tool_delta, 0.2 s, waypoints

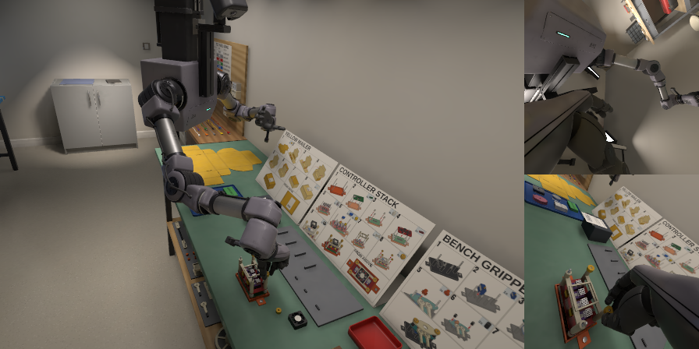R 59 637 662, 1 100 0, 46 0 89, 11, tips 15 34 125, 22 63 125, 5 58 126, -11 40 66, -27 38 60. L 71 378 1256, 50 -18 -85, 83 39 40, 96, tips 15 12 123, 26 -105 124, 5 -106 125, -16 -106 122, -40 -102 103. Base. Camera 727, 3 44 90, 100 -7 0

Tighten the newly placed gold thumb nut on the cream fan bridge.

R502500500501501542489t501509497i500494499m500496498r500501498l500500498 L500500499500500500500t500500500i500500500m500500500 B500500500
